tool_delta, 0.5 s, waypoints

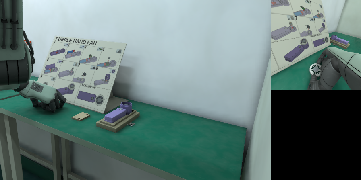R -350 369 865, -1 88 48, 100 0 2, 27, tips 22 24 129, 22 88 130, 8 53 90, -13 48 79. Camera 368, 2 30 95, 100 -5 0

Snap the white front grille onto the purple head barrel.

R499500501500500500483t500510498i501489498m500500493r500500494
